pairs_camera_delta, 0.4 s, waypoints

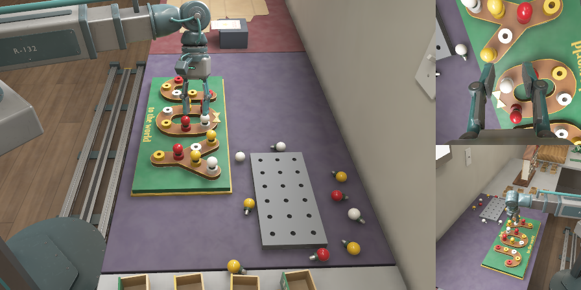R -57 -94 931, 0 93 36, -97 -8 22, 39. Base. Camera 1457, 0 -73 -69

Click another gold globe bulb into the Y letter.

position x=+123 y=+79 z=-102 rotation rx=+25.1 ry=-7.2 rz=-2.3 | base forward=+0 left=+0 turn_left=+0.0
